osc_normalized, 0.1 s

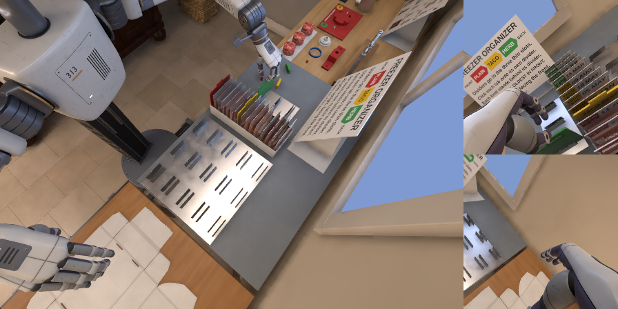R 450 -400 465, 0 0 -100, 100 0 0, 96, tips 15 -12 123, 21 106 124, 4 106 125, -13 107 122, -28 104 102. L 617 332 212, 1 0 -100, -95 31 -1, 15, tips 15 -32 125, 24 -62 125, 6 -62 125, -10 -40 66, -21 -40 59. Base. Camera 707 -277 906, -12 33 -94, 93 37 1

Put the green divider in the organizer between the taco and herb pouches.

[0.000, 0.000, 0.000, 0.000, 0.000, 0.000, -1.00, 0.000, 0.000, 0.000, 0.000, 0.000, 0.000, 0.000, 0.000, 0.000, 0.000, 0.000, 0.000, 0.000, 0.000, 0.000, 0.012, 0.055, -0.011, 0.000, 0.000, 0.000, 0.68, 0.000, 0.000, 0.000, 0.000, 0.000, 0.000, 0.000, 0.000, 0.000, 0.000, 0.000, 0.000, 0.000, 0.000, 0.000, 0.000, 0.000, 0.000]
